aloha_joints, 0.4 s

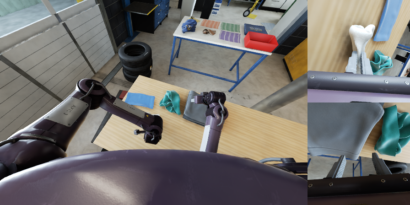R joints -3 -10 21 111 -16 -77 -7, 513 -301 960, 50 0 -87, -1 100 0, 60. L joints 70 5 -123 101 -67 -66 102, 386 9 884, 65 0 -76, 76 -1 65, 8. Torso joints 864. Base. Head 0 58. Camera 124 -1 1560, 53 0 -85, 0 -100 0
[1.222, 0.084, -2.155, 1.769, -1.176, -1.157, 1.772, 0.07, -0.046, -0.167, 0.362, 1.937, -0.277, -1.337, -0.129, 0.55, 0.864, 0.000, 0.000, 0.000, 0.001, 1.011]

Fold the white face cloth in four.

[0.992, 0.081, -2.150, 1.687, -1.188, -1.479, 1.760, 0.05, -0.045, -0.167, 0.363, 1.936, -0.277, -1.336, -0.129, 0.55, 0.864, 0.000, 0.000, 0.000, 0.001, 1.011]
